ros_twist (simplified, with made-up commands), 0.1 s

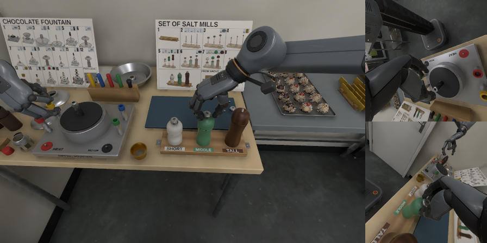R 485 -76 1021, 1 0 -100, -3 100 0, 27, tips 16 25 124, 25 67 124, 6 68 124, -14 43 57. L 496 386 1066, 63 -16 -76, 71 52 48, 56, tips 17 -10 124, 27 -83 125, 6 -83 124, -13 -40 66. Base. Head 0 49. Camera 127 -1 1394, 66 0 -75, 0 -100 0

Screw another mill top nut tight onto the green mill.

right_twist: {linear: {x: 0.003, y: -0.002, z: 0.000}, angular: {x: 0.00, y: -0.01, z: 2.03}}
right_gripper: {position: 0.031}
right_thumb: {thumb_x: 0.000, thumb_y: 0.000, thumb_z: 0.000}
right_index: {index_x: 0.002, index_y: 0.009, index_z: 0.000}
right_middle: {middle_x: 0.000, middle_y: 0.000, middle_z: 0.000}
right_ring: {ring_x: 0.000, ring_y: -0.007, ring_z: 0.017}
left_twist: {linear: {x: -0.012, y: -0.015, z: -0.008}, angular: {x: -0.19, y: 0.34, z: 0.46}}
left_gripper: {position: 0.056}
left_thumb: {thumb_x: 0.000, thumb_y: 0.000, thumb_z: 0.000}
left_index: {index_x: 0.000, index_y: 0.000, index_z: 0.000}
left_middle: {middle_x: 0.000, middle_y: 0.000, middle_z: 0.000}
left_ring: {ring_x: 0.000, ring_y: 0.000, ring_z: 0.000}
cmd_vel: {linear: {x: 0.000, y: 0.000}, angular: {z: 0.00}}
head: {pan: 0.00, tilt: 0.00}
